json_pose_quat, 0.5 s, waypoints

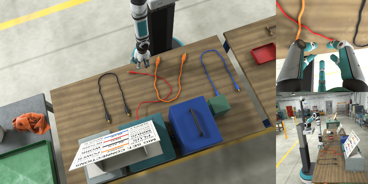R 329 -251 113, 2 -14 -99, -85 -52 6, 54, tips 0 -35 146, 33 -11 147, 21 28 146, -20 28 147, -33 -10 147. Base. Camera 1017 -365 1490, -34 2 -94, 33 94 -10
{"arm": {"position": [0.329, -0.251, 0.113], "rotation": [0.056, 0.871, -0.487, 0.040], "gripper": 0.054, "thumb": [0.000, -0.035, 0.146], "index": [0.033, -0.011, 0.147], "middle": [0.021, 0.028, 0.146], "ring": [-0.020, 0.028, 0.147], "little": [-0.033, -0.010, 0.147]}, "base": [0.000, 0.000, 0.000]}

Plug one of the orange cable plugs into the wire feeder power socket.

{"arm": {"position": [0.330, -0.217, 0.120], "rotation": [0.003, 0.976, -0.218, 0.012], "index": [0.034, -0.011, 0.146], "middle": [0.021, 0.029, 0.146], "ring": [-0.020, 0.029, 0.147], "little": [-0.033, -0.011, 0.147]}}
